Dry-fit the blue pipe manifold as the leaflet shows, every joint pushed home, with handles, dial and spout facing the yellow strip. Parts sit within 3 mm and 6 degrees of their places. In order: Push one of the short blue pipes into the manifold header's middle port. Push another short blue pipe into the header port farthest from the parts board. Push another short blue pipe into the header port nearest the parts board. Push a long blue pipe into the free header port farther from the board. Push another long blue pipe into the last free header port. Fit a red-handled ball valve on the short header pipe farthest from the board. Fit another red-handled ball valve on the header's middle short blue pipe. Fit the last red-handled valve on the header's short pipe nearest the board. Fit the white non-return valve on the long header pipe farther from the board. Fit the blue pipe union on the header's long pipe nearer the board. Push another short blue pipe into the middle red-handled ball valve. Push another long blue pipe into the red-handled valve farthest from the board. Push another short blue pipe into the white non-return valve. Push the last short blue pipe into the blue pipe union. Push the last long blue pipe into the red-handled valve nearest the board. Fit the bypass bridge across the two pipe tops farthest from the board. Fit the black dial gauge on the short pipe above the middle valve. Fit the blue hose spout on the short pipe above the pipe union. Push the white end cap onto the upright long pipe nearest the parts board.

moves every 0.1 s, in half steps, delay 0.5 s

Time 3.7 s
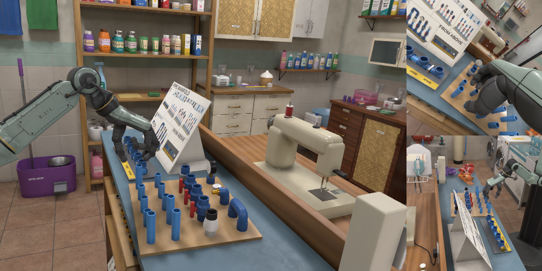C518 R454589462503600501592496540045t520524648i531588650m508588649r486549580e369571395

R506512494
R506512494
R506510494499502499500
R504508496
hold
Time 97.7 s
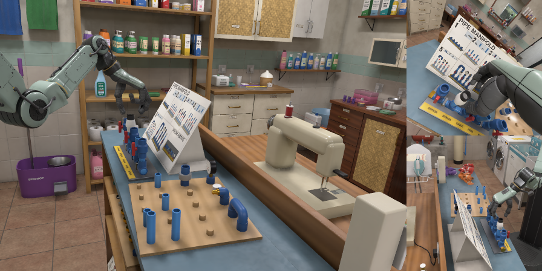C518 R437572539501600502591498541049t519522648i531590650m509589649r487548579e385553447

R567528429500506497500
R567526429
R567528429499504499500
R566530428499504499500
R567528429499504499500
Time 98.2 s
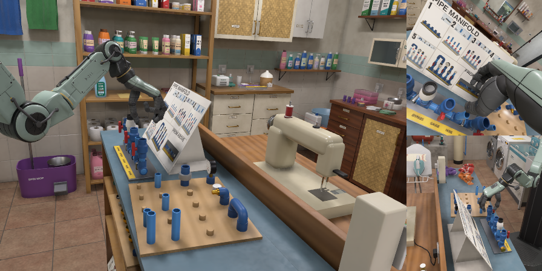C518 R455577519502600502593498537049t519522648i531590650m509589649r487548579e390559434

R566528430499506499500
R565530432
R561532436500504497500
R545532452
R526530470
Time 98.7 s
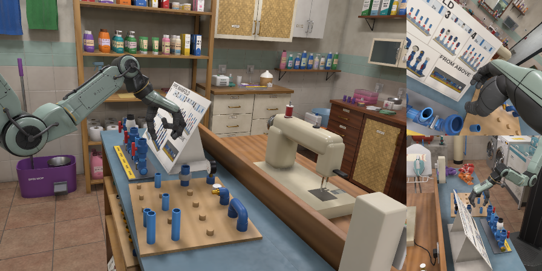C518 R474585499503600502594497533049t519522648i531590650m509589649r487548579e394562423

R511518486
hold
hold
hold
hold
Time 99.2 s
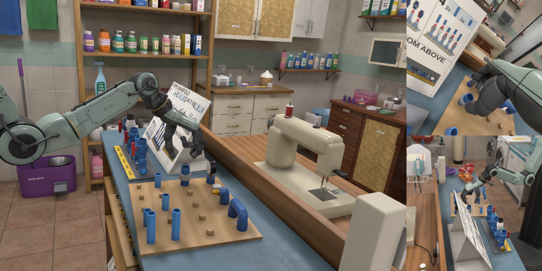C518 R490594483503600501595496530049t519522648i531590650m509589649r487548579e396563417

hold
hold
R500512503500502500500t501503500i500497500m500497500
R502526504t501505500i500495500m500496500
R501532501m500496500
R500530500t500504500i500495500m500496500
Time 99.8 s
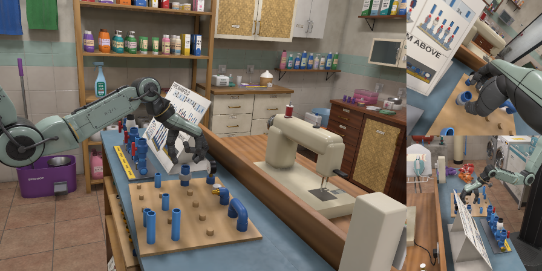C518 R491595482504600501595496530049t519522648i531590650m509589649r487548579e396564417

R500522500t500503500i500495500m500496500
R500512500t500503500i500495500m500496500
R500504500t500503500i500495500m500496500
R500502500t500503500i500495500m500496500
Rt500503500i500495500m500496500
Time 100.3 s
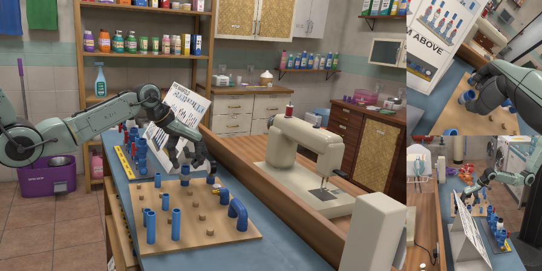C518 R491601482504600501595496529040t520526648i531585650m508585649r487548579e396564416

Rt500503500i500495500m500496500
Rt499504500i500495500m500496500
Rt499500500i500497500m500496500
Rt500499500i499500500m500496500
Rt501505499i499497499m500499499
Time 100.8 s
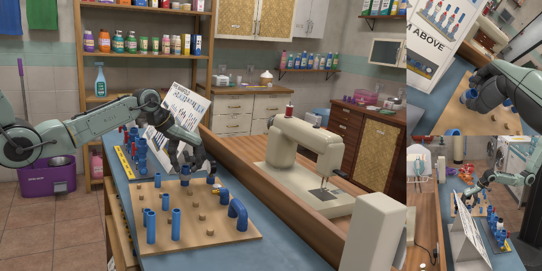C518 R491603482504600501595496529027t520531648i531576650m508578649r487548579e395564416

Rt501513497i499494498m499497498r500501497
Rr500500496
R500498500t501513497i499494498m500496498
R500484500t501513497i499493498m500495498r500500497
R500466500m500494498r500500497
